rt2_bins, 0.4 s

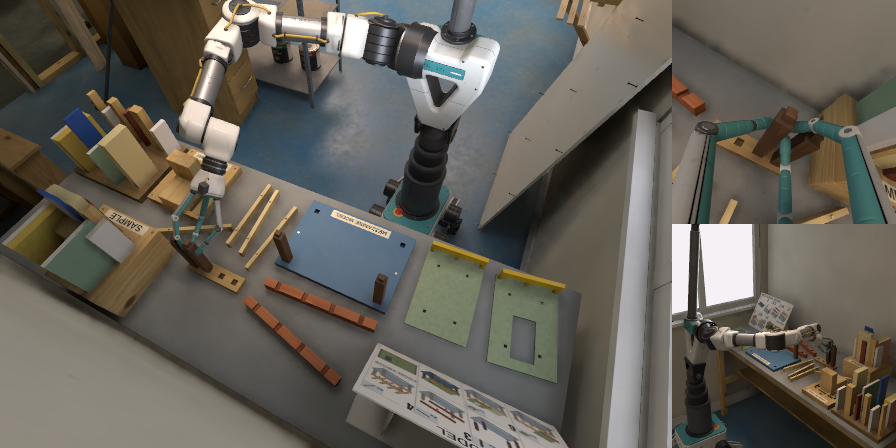R 793 -365 144, 81 6 -59, 8 -100 0, 19, tips 0 -23 199, 10 8 197, -10 8 197. Base. Camera 945 200 927, -43 -30 -85, -51 86 -5

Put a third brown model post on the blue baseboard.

0 123 174 158 128 128 128 249 128 128 128 120 132 127 134 131 127 128 128 128
